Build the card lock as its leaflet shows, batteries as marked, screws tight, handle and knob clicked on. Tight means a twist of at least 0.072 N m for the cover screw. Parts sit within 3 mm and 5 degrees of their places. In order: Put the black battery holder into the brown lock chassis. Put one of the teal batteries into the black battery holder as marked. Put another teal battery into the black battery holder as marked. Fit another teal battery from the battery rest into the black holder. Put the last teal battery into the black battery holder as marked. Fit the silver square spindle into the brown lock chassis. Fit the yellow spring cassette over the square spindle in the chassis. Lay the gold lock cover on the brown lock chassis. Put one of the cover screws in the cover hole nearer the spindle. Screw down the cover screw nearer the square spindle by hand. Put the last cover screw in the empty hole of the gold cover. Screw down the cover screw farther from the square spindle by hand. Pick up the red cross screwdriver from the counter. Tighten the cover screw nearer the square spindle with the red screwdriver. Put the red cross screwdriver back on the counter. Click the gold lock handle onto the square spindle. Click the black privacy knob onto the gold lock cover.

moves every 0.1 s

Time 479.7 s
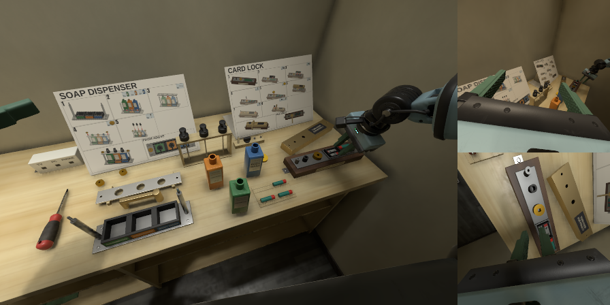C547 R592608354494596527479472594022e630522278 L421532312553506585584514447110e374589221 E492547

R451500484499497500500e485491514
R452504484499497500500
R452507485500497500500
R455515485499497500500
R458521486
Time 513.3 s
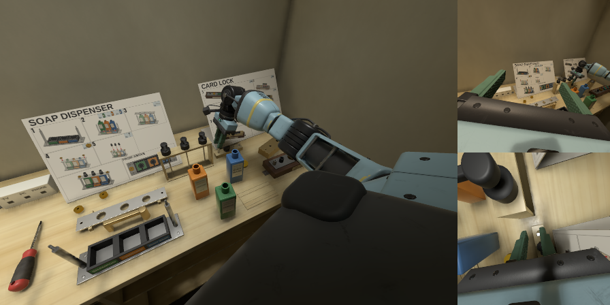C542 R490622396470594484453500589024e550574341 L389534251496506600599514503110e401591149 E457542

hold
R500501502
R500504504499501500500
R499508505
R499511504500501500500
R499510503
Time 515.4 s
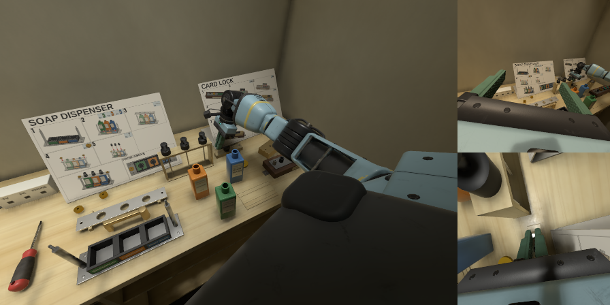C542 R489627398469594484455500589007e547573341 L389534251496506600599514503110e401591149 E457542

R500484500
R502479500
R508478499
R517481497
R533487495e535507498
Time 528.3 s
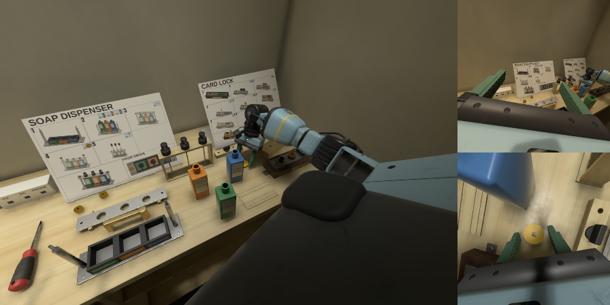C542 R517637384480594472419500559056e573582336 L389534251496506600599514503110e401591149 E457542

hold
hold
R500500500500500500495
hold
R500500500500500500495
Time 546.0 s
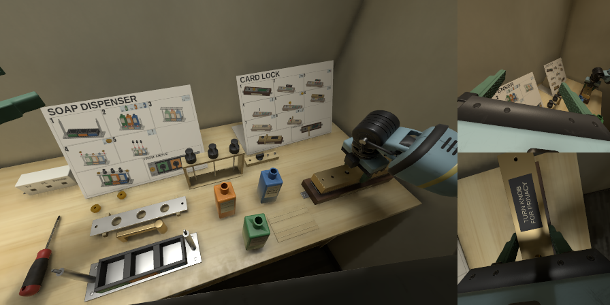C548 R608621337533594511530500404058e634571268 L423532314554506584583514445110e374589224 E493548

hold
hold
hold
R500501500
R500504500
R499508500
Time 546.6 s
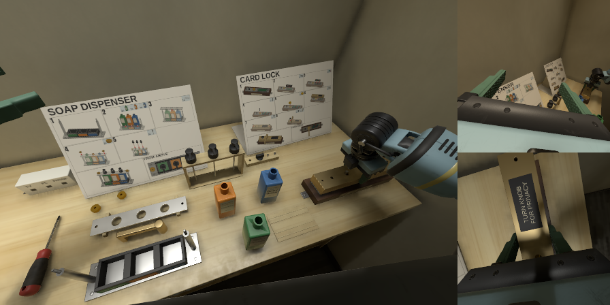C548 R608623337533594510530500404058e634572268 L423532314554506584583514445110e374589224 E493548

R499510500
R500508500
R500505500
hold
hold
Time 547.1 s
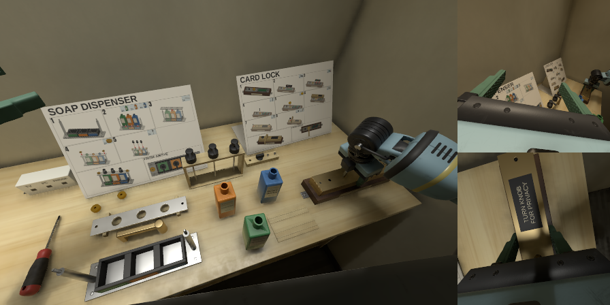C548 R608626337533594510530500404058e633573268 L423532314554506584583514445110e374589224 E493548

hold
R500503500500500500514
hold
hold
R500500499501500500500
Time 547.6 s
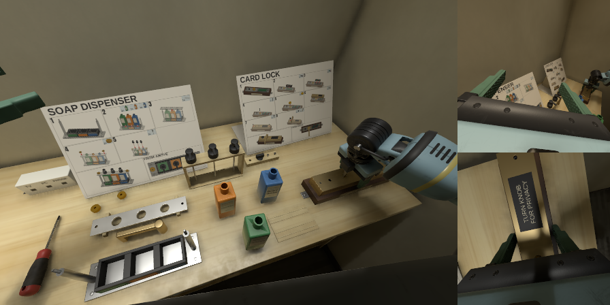C548 R608627337533594510530500404072e633573268 L423532314554506584583514445110e374589224 E493548

R500496499
R500491500
R498483502
R494475503499500501500
R484471507499500503460
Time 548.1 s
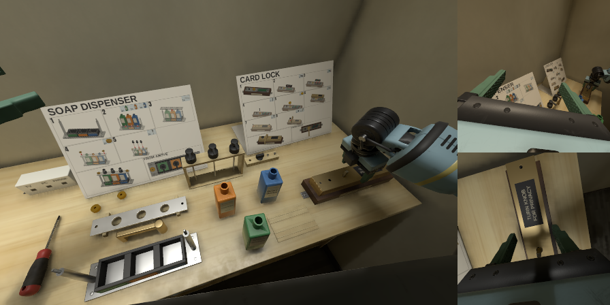C548 R606618338532594510530500404072e633571269 L423532314554506584583514445110e374589224 E493548

R471474512499500504460
R460481517498500506460e479496530
R454490520497500507467e477490533
R452496521498500506500e474491532
R450499520498500507500e471495530
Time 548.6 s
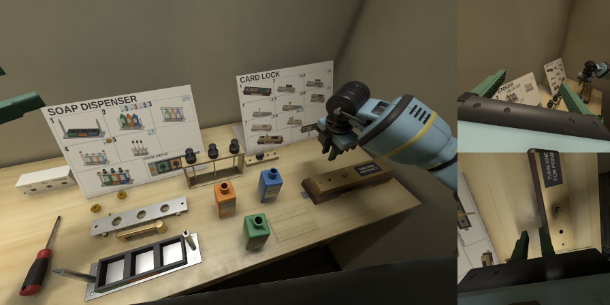C548 R582611347521598506530500404022e621569284 L423532314554506584583514445110e374589224 E493548

R451500520498500507500
R451500521498500507500
R451501521498500507500
R451502521499500507500
R452508519499500507500
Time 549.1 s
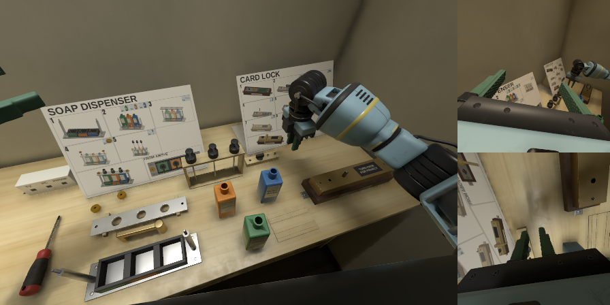C548 R555612359507600502529500404022e601570298 L423532314554506584583514445110e374589224 E493548

R456516518499500507500
R466524515499500505500
R477528510499500504500
R488526505
R496519502
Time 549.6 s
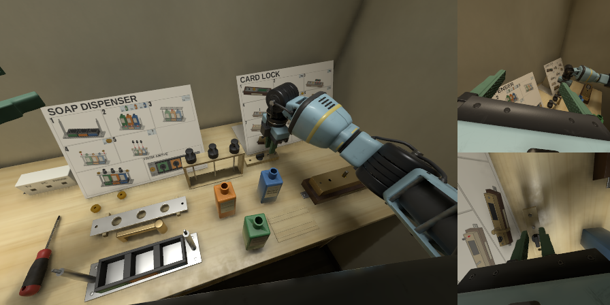C548 R541623364500600499529499404022e585573302 L423532314554506584583514445110e374589224 E493548

R500511500
hold
hold
hold
R500504500
R501509501
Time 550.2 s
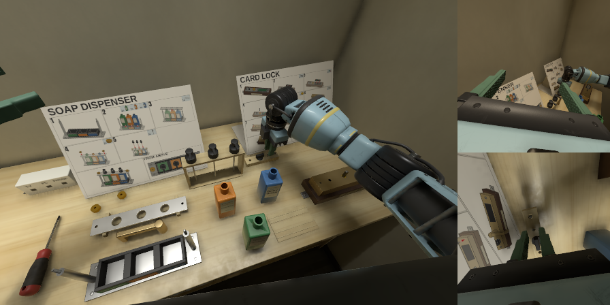C548 R541626365500600500529500404022e585575302 L423532314554506584583514445110e374589224 E493548

R501512500
R500512500
R499510500
R500506500500500500497
R500503500
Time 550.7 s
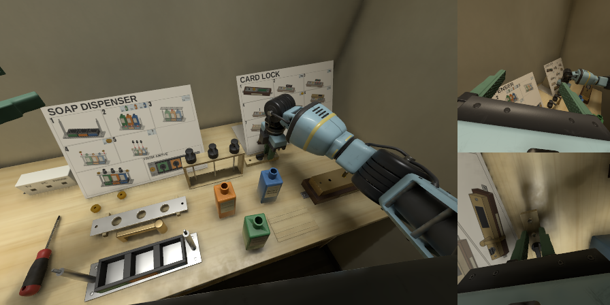C548 R541632365500600500529500404021e584577301 L423532314554506584583514445110e374589224 E493548

R500501500500500500497
R500500500500500500497
hold
R500500500500500500497
hold
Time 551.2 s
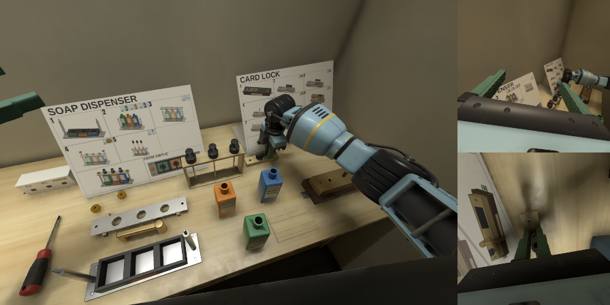C548 R541632365500600500529500404013e584577301 L423532314554506584583514445110e374589224 E493548

R500500500500500500497
hold
R500500500500500500497
hold
hold
hold
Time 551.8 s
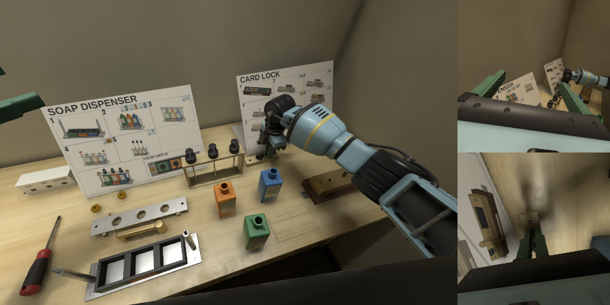C548 R541632365500600500529500404008e584577301 L423532314554506584583514445110e374589224 E493548

R500496500
R500491500
R501485499500497500500
R503482496500493500500
R509483491500483500500
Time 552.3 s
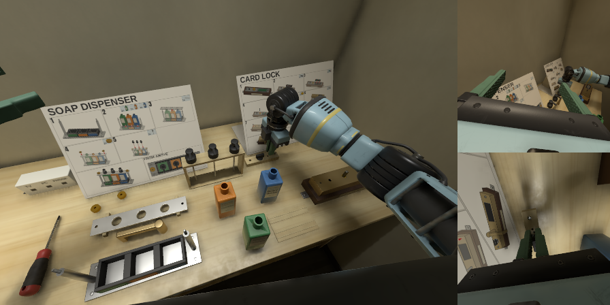C548 R542625363500600500537500407008e586575301 L423532314554506584583514445110e374589224 E493548

R514488485500473500500
R517491481500467500500
R519492480499465500500
R519493480499464500500
R519493480499463500500
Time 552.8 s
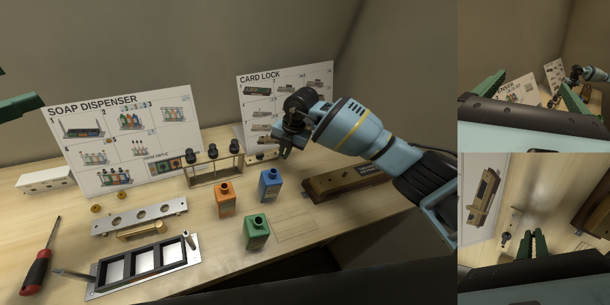C548 R552621353500600501586500449008e602573296 L423532314555506584582514445110e374589224 E493548

R518492480499464500500
R518492480499464500500
R518493480499464501500
R519493480500464501500
R519493479500463500500
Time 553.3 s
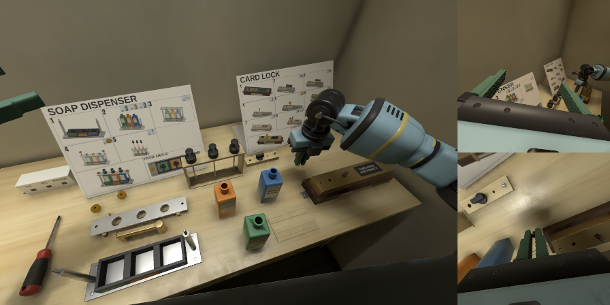C548 R561617343500600501600500510008e616569289 L423532314555506584583514445110e374589224 E493548

R518493480499464500500
R519492480499464500500
R519492480500464500500
R518493480500464500500
R517495481499466500500
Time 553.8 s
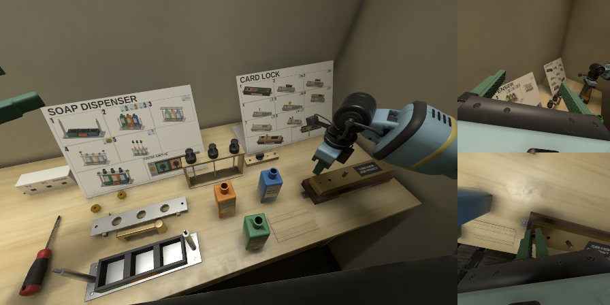C548 R572612330500600500565500576008e628564280 L423532314555506584583514445110e374589224 E493548

R514502486499473500500
R509509491500483500500
R504512495500492500500
R501511499
R500507501
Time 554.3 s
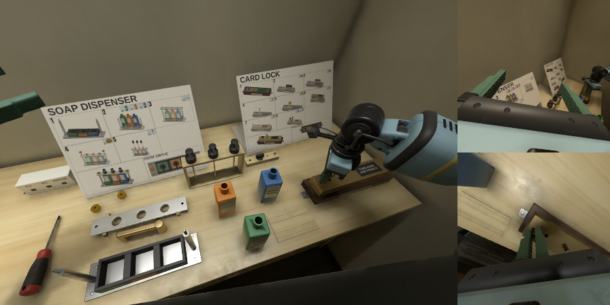C548 R576617327500600500547500588008e632563275 L423532314554506584583514445110e374589224 E493548

hold
hold
hold
R499503499
R499506499
R499508500
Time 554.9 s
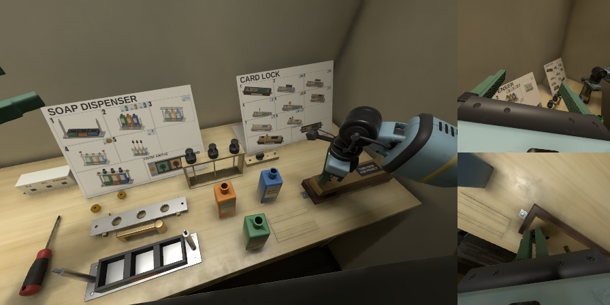C548 R576618327500600500547500588008e632564274 L423532314554506584583514445110e374589224 E493548

R500508500
R500506500
R500503500
R500502500
hold
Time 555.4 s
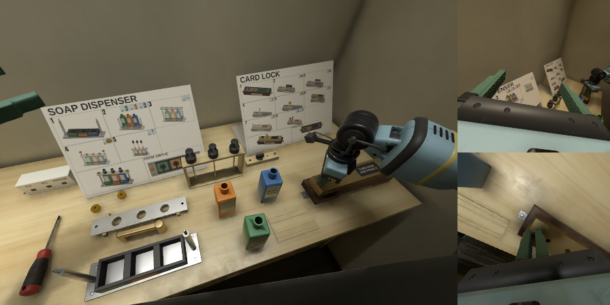C548 R575621327500600500547500588008e632565274 L423532314554506584583514445110e374589224 E493548

hold
hold
hold
R500501500500496500505
R500501500500478500500
R500501500500459500500
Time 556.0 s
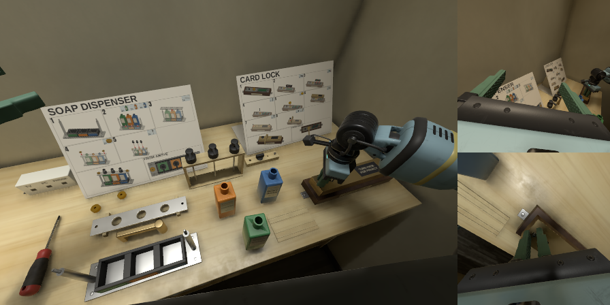C548 R575621327500600500525500597013e632565274 L423532314554506584583514445110e374589224 E493548

R501500499499450500500
R501500499499449500500e501494501
R501500500500448500500
R500500500500449500500
R500500500500449500500
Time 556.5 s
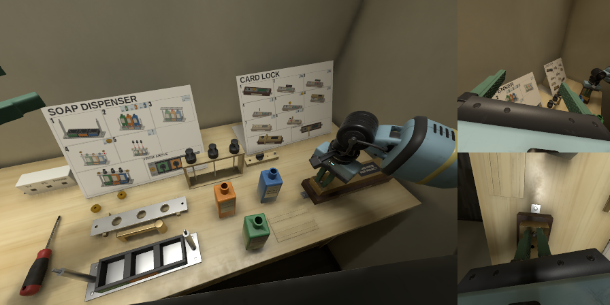C548 R576622327500600500434500575013e632563275 L423532314554506584583514445110e374589224 E493548

R500500500500448501500
R500500500500449500500
R500500500500449500500
R500500500500449500500
R500500500500448500500e500495502
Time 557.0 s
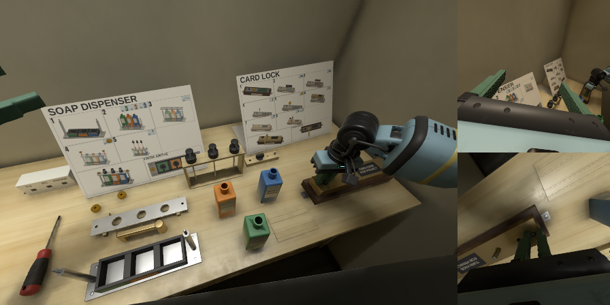C548 R576622327500600500401500486013e633562275 L423532314554506584583514445110e374589224 E493548

R500499500500449500500
R501500500500456500497
R501500500500493500500
R500500500500532500497
R500500500500549500500
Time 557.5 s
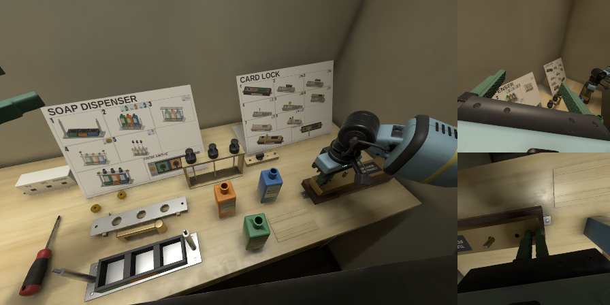C548 R576621327500600500403500474008e633561275 L423532314554506584583514445110e374589224 E493548

R500500501500553500500
R500500501500553500500
R500500501500553500500e499500501
R500500500500552500500
R501500500500552500500
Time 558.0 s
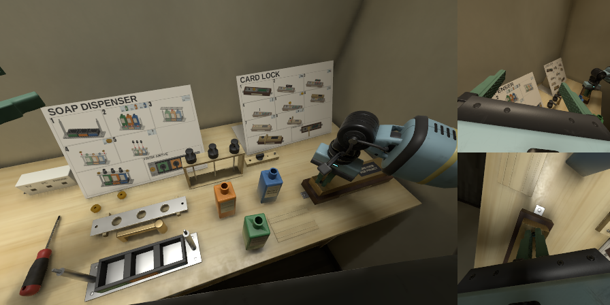C548 R576621327500600500427500568008e632562275 L423532314554506584583514445110e374589224 E493548

R501500500500552499500
R501500500500553499500
R501500500500553500500
R501500500500553500500
R501500500500553500500e500500500
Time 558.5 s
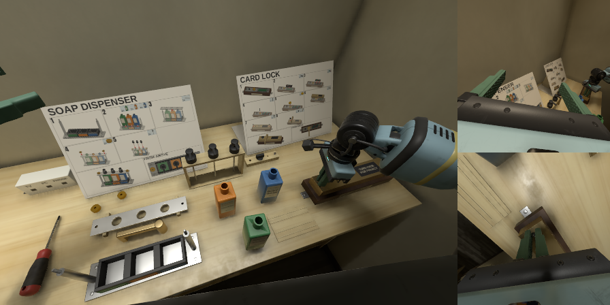C548 R576621327500600500509500600008e632564274 L423532314554506584583514445110e374589224 E493548

R501500499500553499500
R501500499500553499500
R501500499500552500500
R501500499500553500500
R501500498499553499500
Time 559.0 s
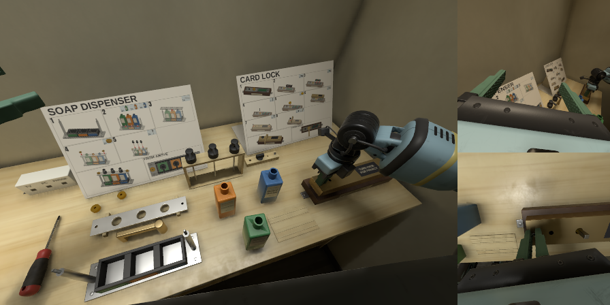C548 R576621327500600500593500536008e632566274 L423532314554506584583514445110e374589224 E493548

R500500498499552500500
R500500498500553500500e500500500
R500500498500553500500
R500500498499553500500
R500500498499553500500
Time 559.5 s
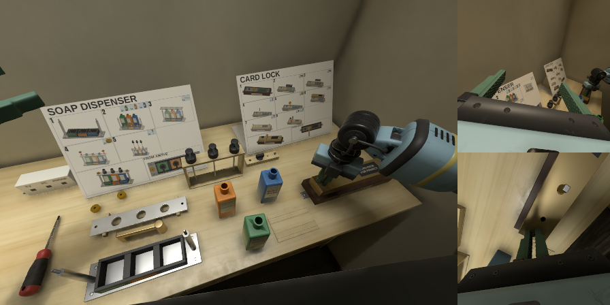C548 R576621327500600500586501448008e632567273 L423532314554506584583514445110e374589224 E493548

R499500498499553500500
R499500498499552500500
R499500499499552500500
R499500499499553500500
R499500499500549500500e499501500
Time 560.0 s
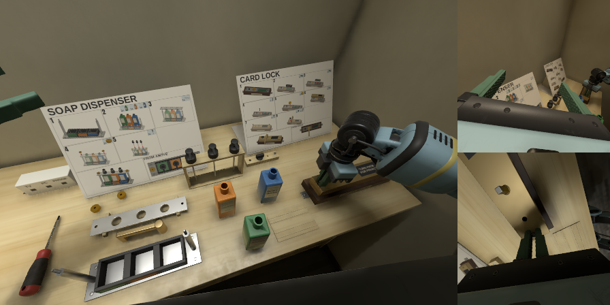C548 R576621327500600500501500400008e631570273 L423532314554506584583514445110e374589224 E493548

R499500499500530500500
hold
hold
hold
R499500499500477500505
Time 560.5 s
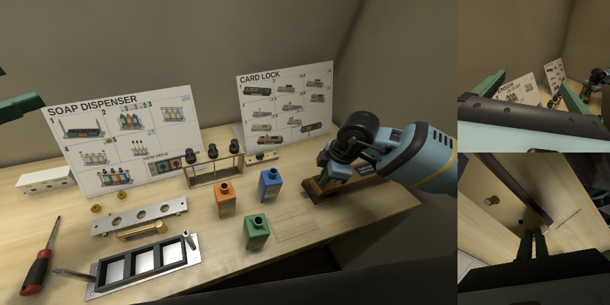C548 R576621327500600500479500402008e631570273 L423532314554506584583514445110e374589224 E493548

R499500499500455500500
R499500499499447500500
R500500500499447500500
R500500501500447501500
R500500500500447501500
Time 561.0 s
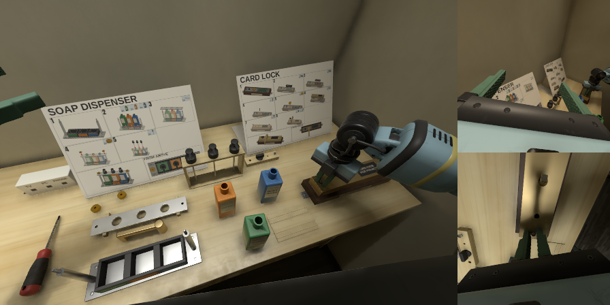C548 R576621327500600500572500430013e631568273 L423532314554506584583514445110e374589224 E493548

R500500500500447500500
R500500500500448500500
R500500500500447500500e502493501
R500500500500447500500
R500500500500448501500
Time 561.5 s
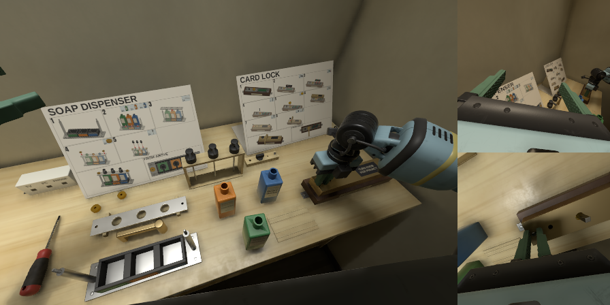C548 R576621327500600500597500523013e632566274 L423532314554506584583514445110e374589224 E493548

R500500500500448501500
R501500500500447500500
R500500500500447500500
R500500500500447500500
R500500500500447500500
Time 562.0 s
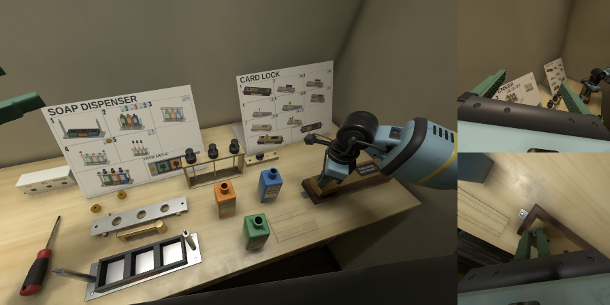C548 R576621327500600500532500595013e632564274 L423532314554506584583514445110e374589224 E493548

R500500500500448501500
R500500500500448501500e501494501
R500500501500447500500
R500500500500447500500
R500500500500447500500
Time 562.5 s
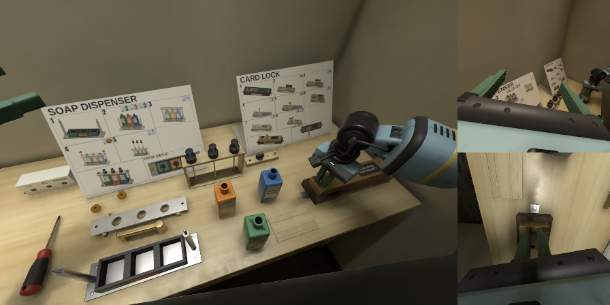C548 R576621327500600500437500577013e632562275 L423532314554506584583514445110e374589224 E493548

R500500500500447500500
R500500500500448500500
R500500500499447500500
R500500500499448500500
R500500500500447500500
